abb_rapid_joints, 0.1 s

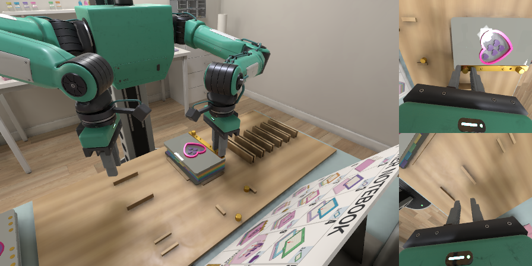R joints 115 49 -121 103 -77 75 -10, 585 -285 120, 1 0 -100, 85 -52 1, 24. L joints 79 12 -78 78 78 -97 144, 640 -9 74, -1 0 -100, -98 18 1, 22. Torso joints 555. Base. Camera 996 -348 449, -67 50 -55, 60 80 0
T_ROB_R: MoveAbsJ [115.1,48.5,-121.5,103.2,-77.0,74.6,-10.0], vmax, fine, tool0;
T_ROB_R: g_MoveTo 23.5;
T_ROB_L: MoveAbsJ [79.1,12.1,-78.1,78.2,77.5,-97.2,144.1], vmax, fine, tool0;
T_ROB_L: g_MoveTo 22.4;
Set_torso [554.6];
Set_base [0.0,0.0,0.0];

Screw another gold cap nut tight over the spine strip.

T_ROB_L: MoveAbsJ [79.1,12.0,-78.1,78.0,77.6,-97.2,143.5], vmax, fine, tool0;
T_ROB_L: g_MoveTo 0.4;
Set_base [0.0,-0.1,0.0];
